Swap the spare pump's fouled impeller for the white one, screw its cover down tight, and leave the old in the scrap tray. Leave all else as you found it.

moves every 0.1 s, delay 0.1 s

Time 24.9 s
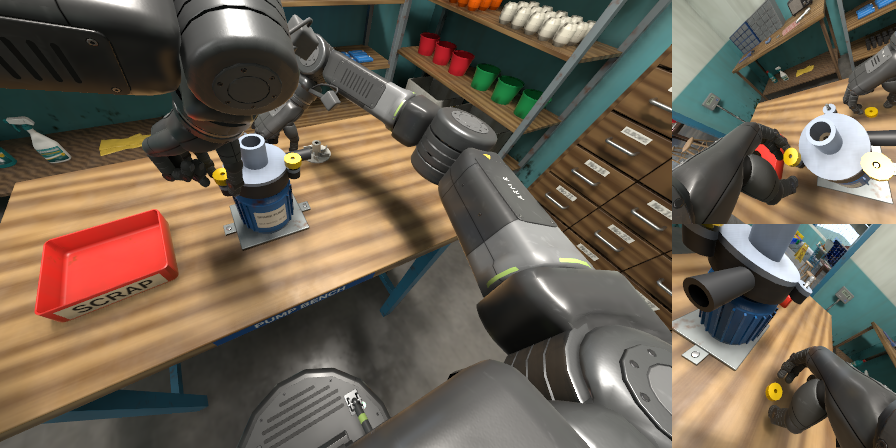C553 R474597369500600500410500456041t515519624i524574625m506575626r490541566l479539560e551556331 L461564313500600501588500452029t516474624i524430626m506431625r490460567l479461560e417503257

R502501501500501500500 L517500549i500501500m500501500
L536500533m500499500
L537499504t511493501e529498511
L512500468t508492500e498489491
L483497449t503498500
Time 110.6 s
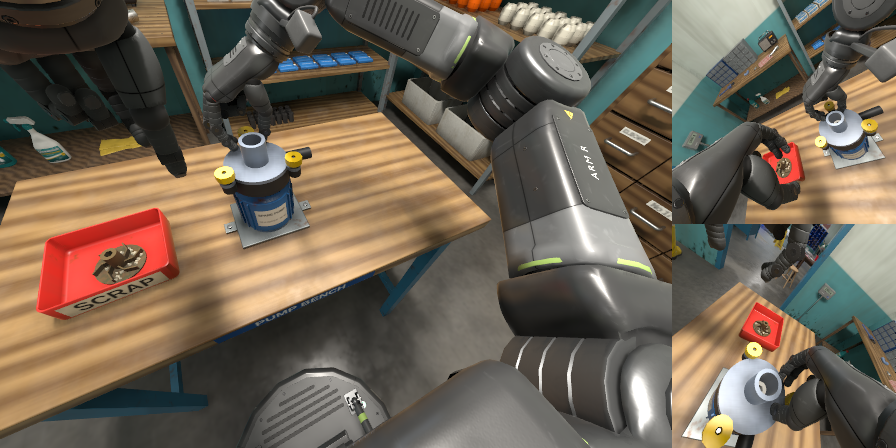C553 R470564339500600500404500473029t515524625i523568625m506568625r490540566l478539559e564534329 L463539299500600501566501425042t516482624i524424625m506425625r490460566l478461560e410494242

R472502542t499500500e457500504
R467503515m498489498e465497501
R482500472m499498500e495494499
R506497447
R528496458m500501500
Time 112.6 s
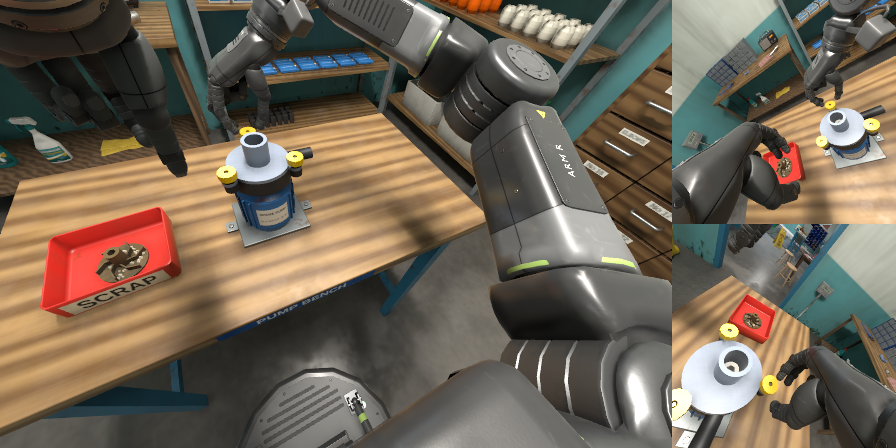C553 R462565350501600499404500473028t515525625i523568625m506568625r490540566l478539559e554535330 L463539299500600500566500425042t516482624i524424625m506425625r490460566l478461560e410495242

R526495461m500501500e536497497
R531497481499497500500t515505501e528503498
R516498506500482500500e496515503
R494502519500465500500t501502500e455518507
R482503519499461500500e440510504
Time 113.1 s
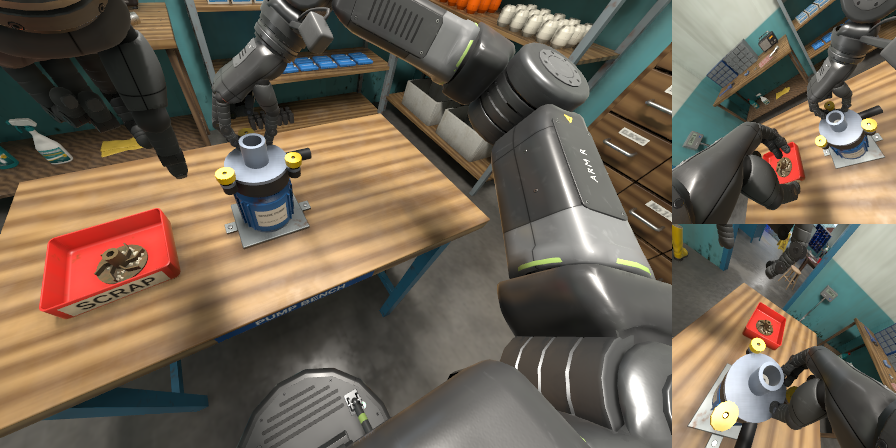C553 R471564342500600500406500466028t516525625i523568625m506569625r490540566l478539559e562536331 L463539299500600501566501425042t516482624i524424625m506425625r490460566l478461560e409495243

R487501510499476500500t499500500m500499500
hold
hold
hold
hold
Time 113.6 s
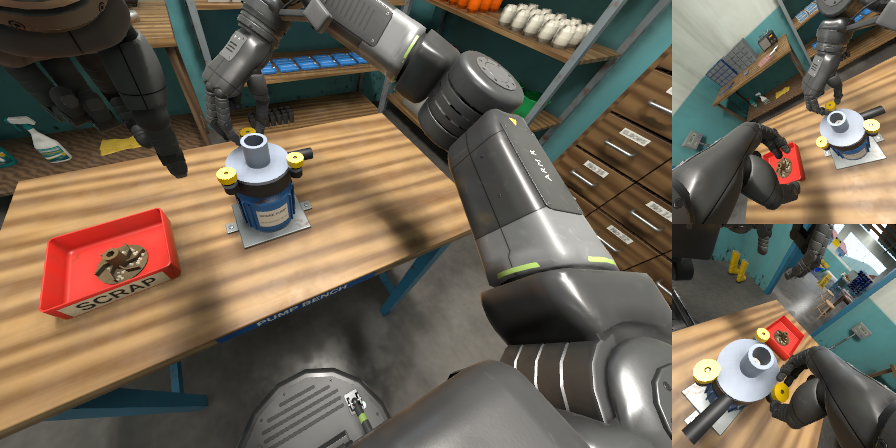C553 R467565346500600499424499435028t515525625i523568625m507568625r490540566l478539559e548539331 L463539299500600501566501425042t516482624i524424625m506425625r490460566l478461560e410494242

hold
R499500500
R499500500
hold
hold
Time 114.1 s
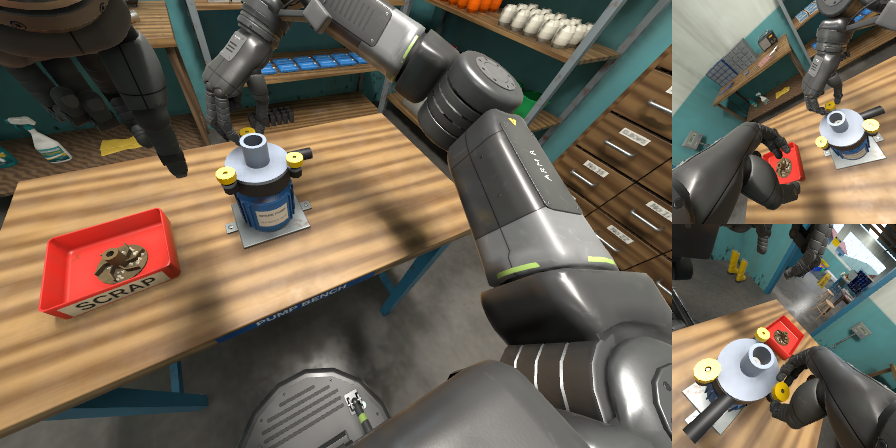C553 R467565346500600499424499435028t515525625i523568625m507568625r490540566l478539559e547539330 L463539299500600501566501425042t516482624i524424625m506425625r490460566l478461560e410495242

R500499499
hold
Rt500502500i500499500m500498500
R500499498501501500500t500506500i500495500m500495500
R501499498501502500500m500495500
R501498498500503500500t500501500i500495500m500495500
R501499498500504500500t500504499i500499500m500499500
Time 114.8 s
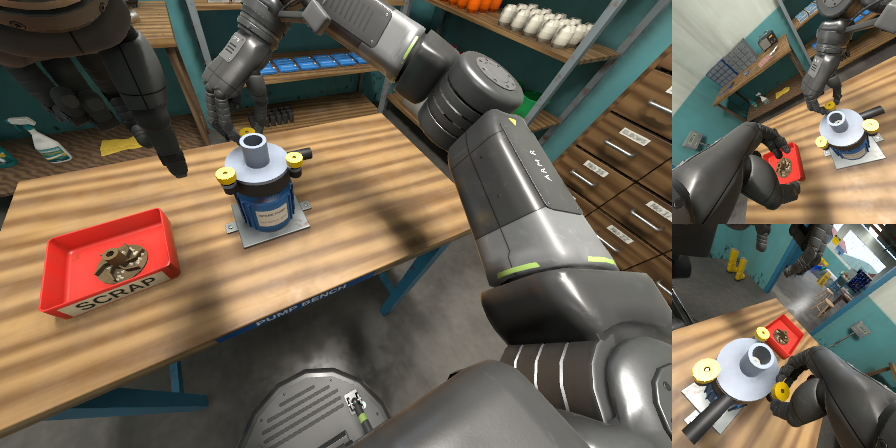C553 R467565346500600500423500436022t515528625i523565625m507565625r490540566l478539559e548539331 L463539299500600501566501425042t516482624i524424625m506425625r490460566l478461560e410495242

R501499498500509500500t501514496i499495498m499494497r500500499l501500499
R501499499500514500500t503524492i499491497m499490495r500500497l501500497
R500498499500522500500t504528490i499488496m499488495
R499498498500528500500r500500497
R499498498500526500500t506526491m500487495r500500497l501501498e521493498
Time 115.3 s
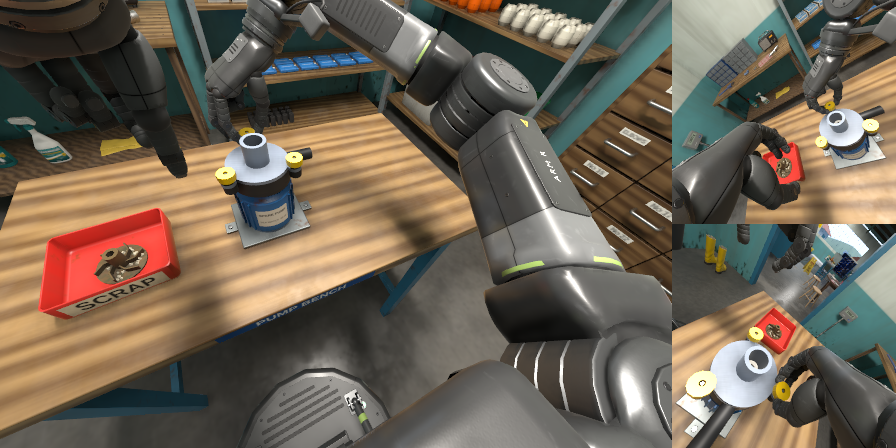C553 R467565346500600500412500452018t512530624i524563625m506564625r490540563l479539557e553539331 L463539299500600501566501425042t516482624i524424625m506425625r490460566l478461560e410495242

R499498499500519500500t509526491l501501498
R499499499500498500500t512526491i497491497m499486494r500500497l500501498
hold
Rt513527490r500501497l500500498
hold
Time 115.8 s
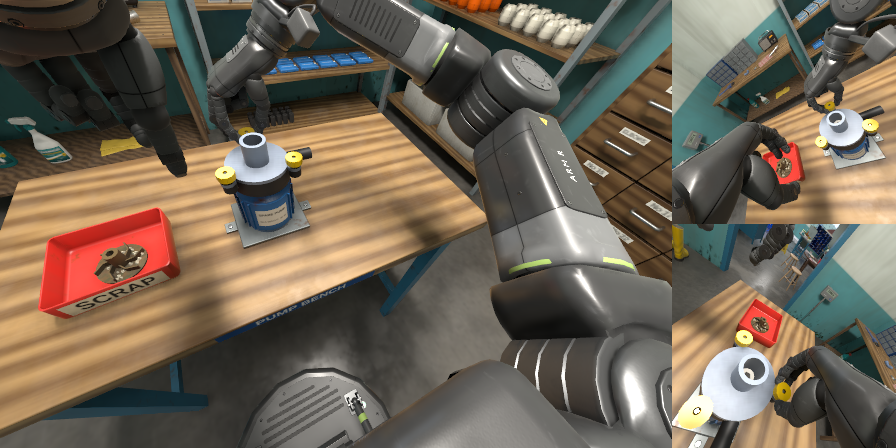C553 R467565346500600499406500467018t510530624i524561625m506565625r490540559l479540554e557538331 L463539299500600501566501425042t516482624i524424625m506425625r490460566l478461560e410495242

Rt512527490r500501498l500501498
Rt509522493i498493497m500489495
R499499500500499500500t500508498i500497499m500496498r500500501l501500500
Rt496499500i500501500m500501500l500499501
Rt497498500i500501500
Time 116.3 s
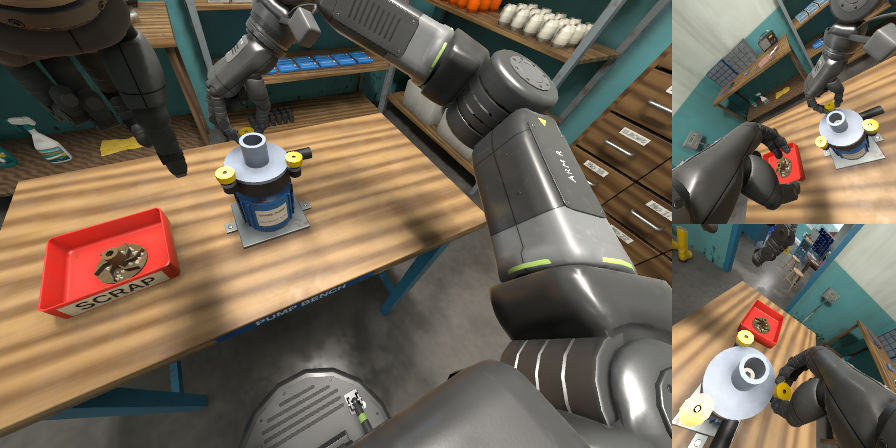C553 R467565346500600499406500467019t515530624i524562625m506565625r490541557l478541552e557538331 L463539299500600501566501425042t516482624i524424625m506425625r490460566l478461560e410495242

R500497499501501500500t498498500i500502500m500502500
R501484499t499498499i500502500m500502500
R503469499t499495499i500505500m500505500l501500501
R513457498t501491500i500512500m500509500r500499504
R525456496t502488500i500514500m500512500l500500502
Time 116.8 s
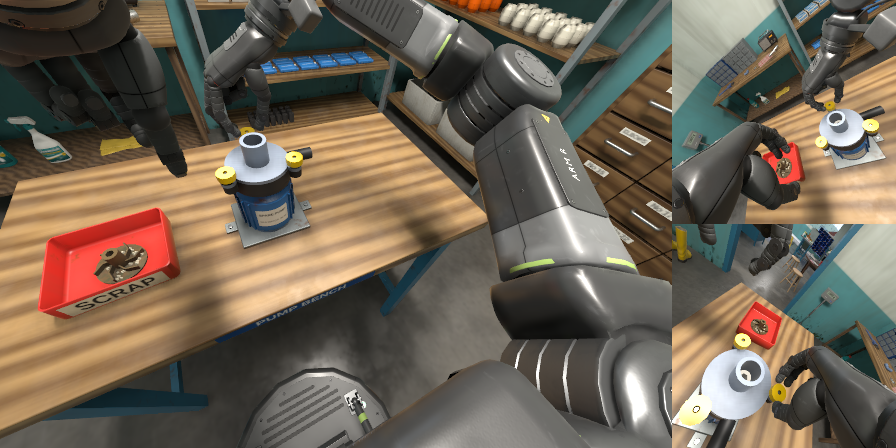C553 R467560346500600500405500467027t512525624i524565625m506569625r490541558l478540553e557535330 L463539299500600501566501425042t516482624i524424625m506425625r490460566l478461560e410495242

R536459496t502492500m500508500
R540465495t502496500r500500502l500500502
R536473496r500500502e523489494
R527479497r500500502l500500502
R515488498r500500502
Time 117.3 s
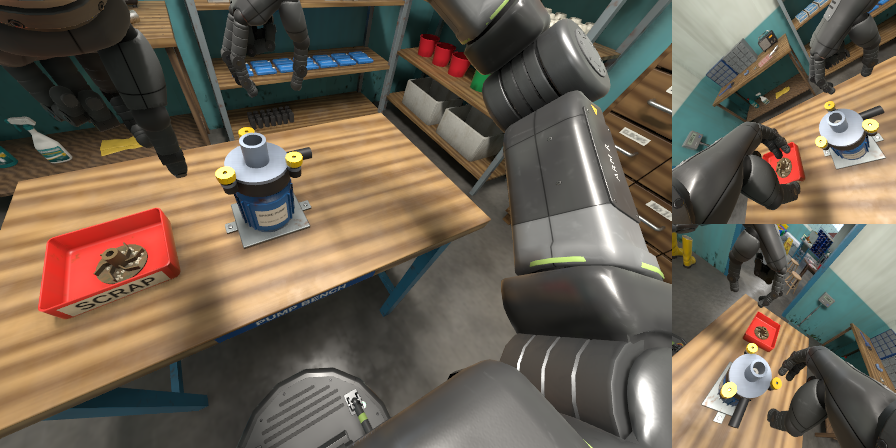C553 R484541344500600500406500467050t515514624i524579625m506579626r490540564l478540556e568528327 L463539299500600501566501425042t516482624i524424625m506425625r490460566l478461560e410495242

R505495498r500500502l500500502
Rl501499503
hold
hold
hold
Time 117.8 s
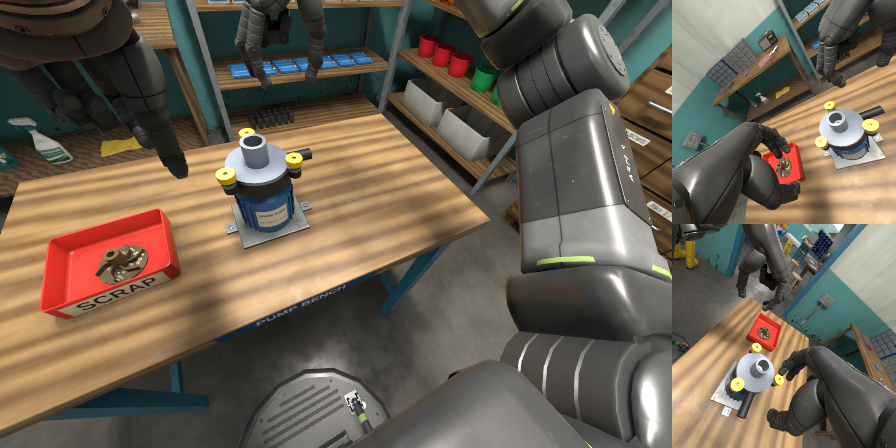C553 R486539344500600500406500467050t515514624i524579625m506579626r490540566l479539560e569528327 L463539299500600501566501425042t516482624i524424625m506425625r490460566l478461560e410495242

hold
R500498498
R501498497
hold
hold
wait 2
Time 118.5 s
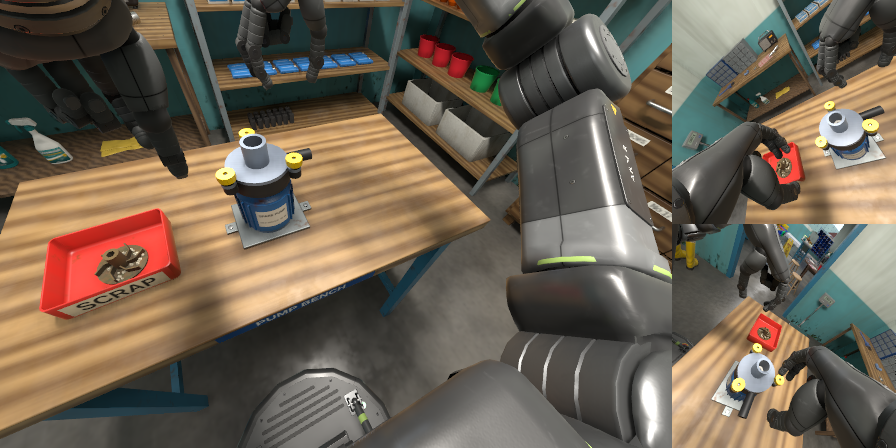C553 R487539344500600500406500467050t515514624i524579625m506579626r490540566l479539560e569528327 L463539299500600501566501425042t516482624i524424625m506425625r490460566l478461560e410495242

hold
hold
hold
hold
hold
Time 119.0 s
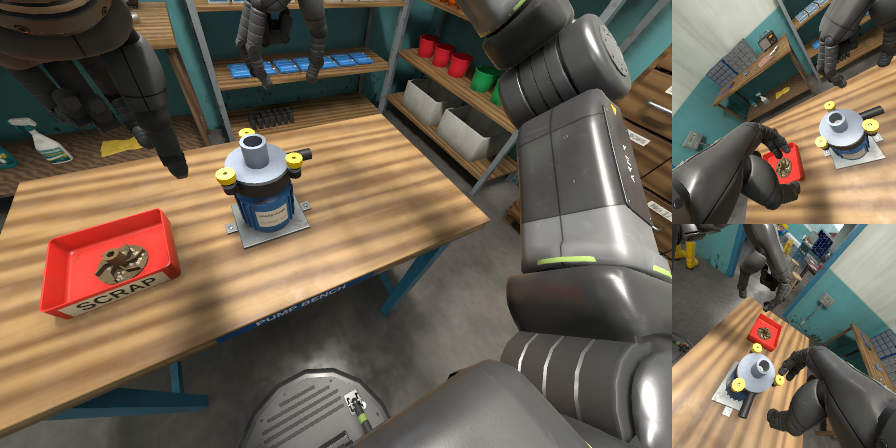C553 R487539344500600500406500467050t515514624i524579625m506579626r490540566l479539560e569528327 L463539299500600501566501425042t516482624i524424625m506425625r490460566l478461560e410495242

hold
hold
hold
hold
hold
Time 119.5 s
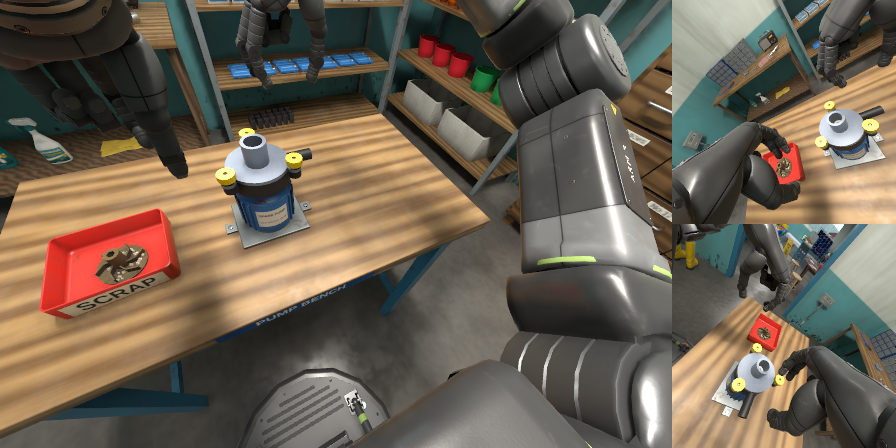C553 R487539344500600500406500467050t515514624i524579625m506579626r490540566l479539560e569528327 L463539299500600501566501425042t516482624i524424625m506425625r490460566l478461560e410495242

done
